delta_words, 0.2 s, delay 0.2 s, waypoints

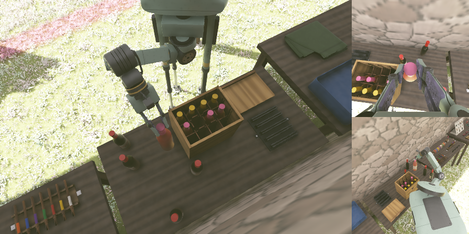R -94 611 226, 33 80 -49, -83 1 -56, 29. Base. Camera 1860, -6 92 39, 100 6 0

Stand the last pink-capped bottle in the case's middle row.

R right 110 up 20 away 100 ccw 13 tipright 1 close 29 B500500500
